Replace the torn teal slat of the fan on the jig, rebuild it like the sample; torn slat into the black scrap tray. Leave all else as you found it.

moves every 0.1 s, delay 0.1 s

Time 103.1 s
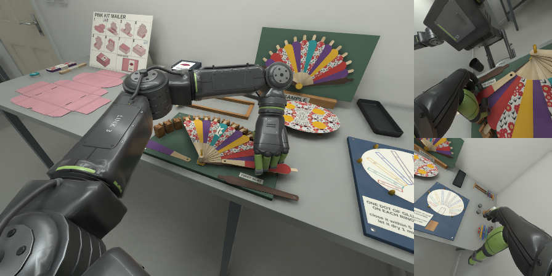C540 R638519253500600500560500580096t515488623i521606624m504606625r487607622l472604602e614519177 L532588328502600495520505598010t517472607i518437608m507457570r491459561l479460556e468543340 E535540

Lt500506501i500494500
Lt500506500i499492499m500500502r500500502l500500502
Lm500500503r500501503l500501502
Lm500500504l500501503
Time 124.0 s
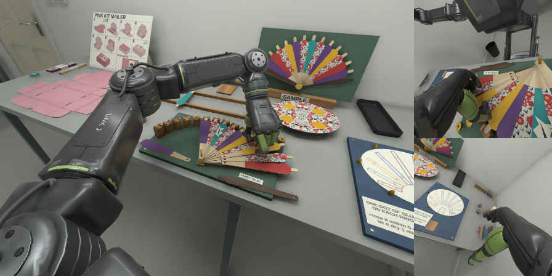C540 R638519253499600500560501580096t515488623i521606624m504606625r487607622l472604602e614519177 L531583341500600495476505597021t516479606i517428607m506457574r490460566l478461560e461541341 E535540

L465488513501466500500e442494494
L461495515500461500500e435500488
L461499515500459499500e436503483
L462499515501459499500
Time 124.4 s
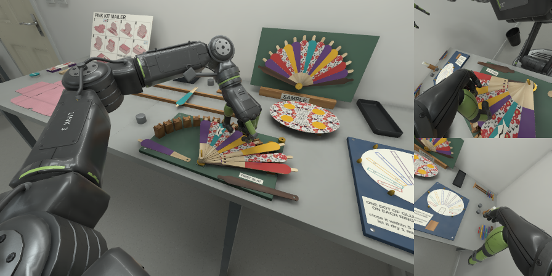C540 R638519253499600500560500580096t515488623i521606624m504606625r487607622l472604602e615519177 L518578347501600497434503575021t516479606i517428607m506457574r490460566l478461560e438539339 E535540

L463500514500460499500
L466501513500464499500
L474504509500473499500
L484507505500484500500
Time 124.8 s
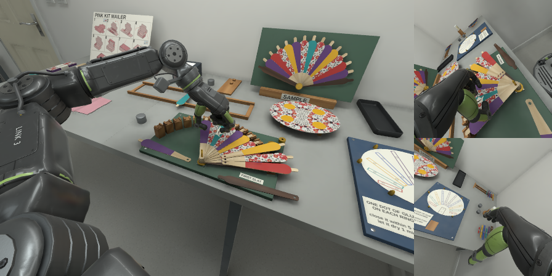C540 R638519253499600500560500580096t515488623i521606624m504606625r487607622l472604602e615519177 L502579354505600499402505520021t516479606i517428607m506457574r490460566l478461560e411544327 E535540

L492506503500492500500
L497502501500496500500
L499500500
hold
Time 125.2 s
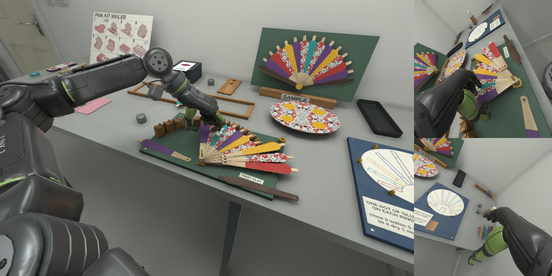C540 R638519253499600500560500580096t515488623i521606624m504606625r487607622l472604602e615519177 L498581355505600500400505508021t516479606i517428607m506457574r490460566l478461560e408545325 E535540

hold
L500506500
L500512501500499500500
L500512501
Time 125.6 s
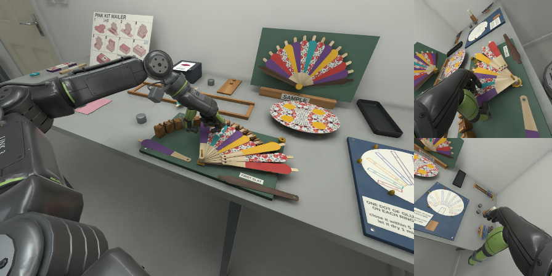C540 R638519253500600500560500580096t515488623i521606624m504606625r487607622l472604602e615519177 L498583356505600500400505508021t516479606i517428607m506457574r490460566l478461560e408545325 E535540

L500507500500499500500
L499504499
hold
L500499499
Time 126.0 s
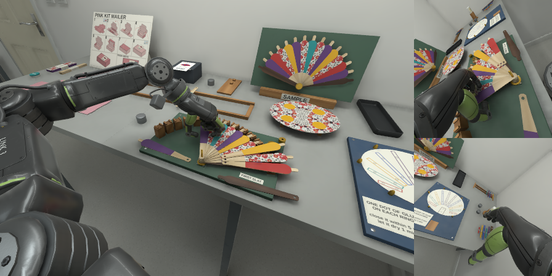C540 R638519253500600500560500580096t515488623i521606624m504606625r487607622l472604602e615519177 L498586356505600500400505507021t516479606i517428607m506457574r490460566l478461560e407546325 E535540

Lt501495500i501505500
hold
hold
Lt500498500i500504501
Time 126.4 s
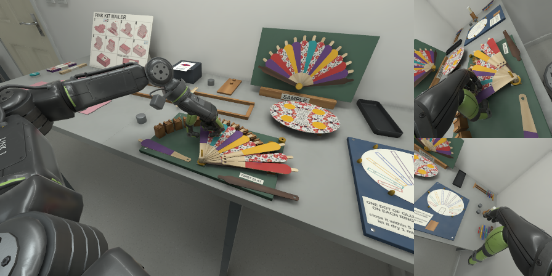C540 R638519253500600500560500580096t515488623i521606624m504606625r487607622l472604602e615519177 L498586356505600500400505507015t517475606i518432607m506457574r490460566l478461560e407546325 E535540

Lt500499500i500504501
Lt500498500i500505500
Lt500497500i500505500
Lt500496500i500505500
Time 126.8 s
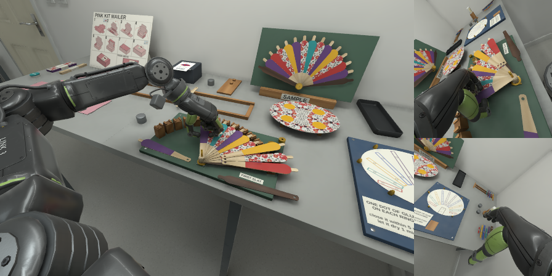C540 R638519253500600500560500580096t515488623i521606624m504606625r487607622l472604602e615519177 L498586356505600500400505507011t517472607i518436608m506457574r490460566l478461560e407546325 E535540

Lt500499500i500501500
Lt500499499i500502499m500500499r500500499l501500499
Lm501500497r500500497l501500498
Lt501498499i501504499l501500497
Lm500500497r500500497
hold
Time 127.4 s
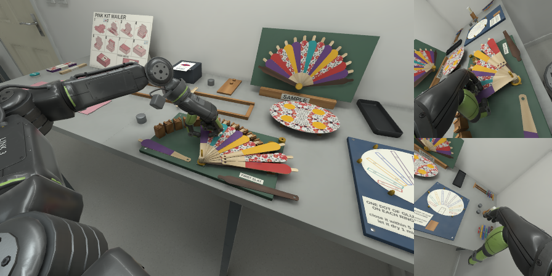C540 R638519253500600500560500580096t515488623i521606624m504606625r487607622l472604602e615519177 L498586356505600500400505507010t517472607i518437608m507457571r490460563l479461557e407546325 E535540

hold
L499498500500501500500
L499495499500502500500t500498499m500500499r500499499l500499499
L500489499500503500500
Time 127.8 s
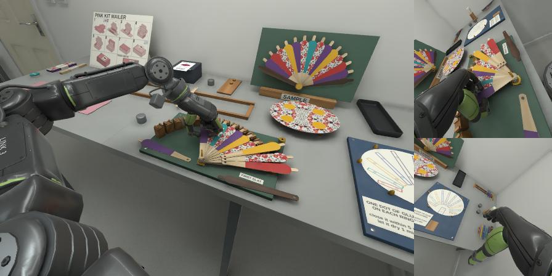C540 R638519253500600500560500580096t515488623i521606624m504606625r487607622l472604602e615519177 L498585356505600499400505508010t518471607i518437609m506457570r490460562l479461556e408546325 E535540

L500485499500503500500
L500484499
L500484499
L500484499
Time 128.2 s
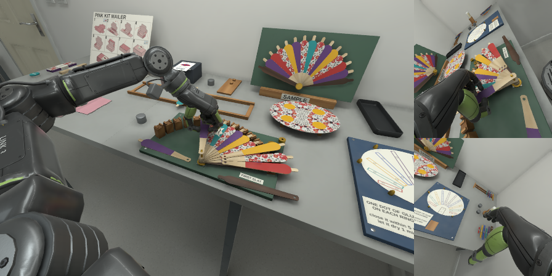C540 R638519253500600500560500580096t515488623i521606624m504606625r487607622l472604602e615519177 L498580356505600499401505511010t518471607i518437609m506457569r490459562l479460556e408545325 E535540

L500485500e501493500
L500491500
hold
hold
